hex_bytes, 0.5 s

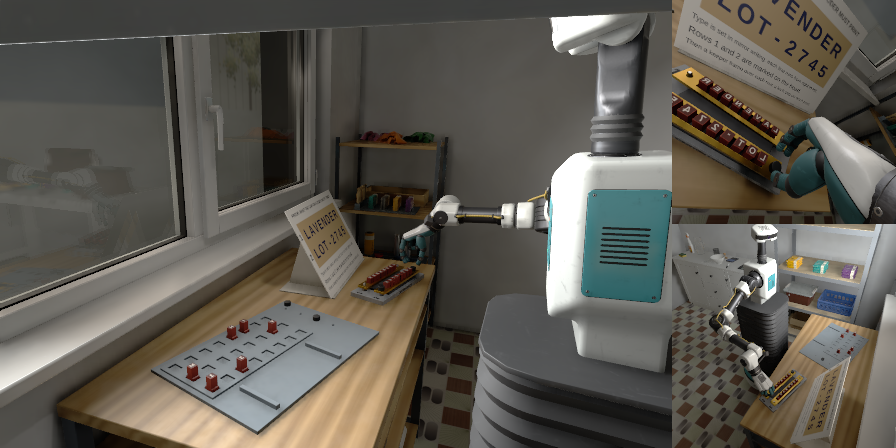R 269 472 1367, 0 100 0, -81 0 59, 29, tips 14 25 124, 24 69 125, 6 69 125, -10 42 61, -22 40 56. Base. Camera 544, 0 25 97, 100 -2 0

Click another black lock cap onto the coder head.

DA98C37BF800800800B148008008008008008008008008008017FE82F804801811800800800
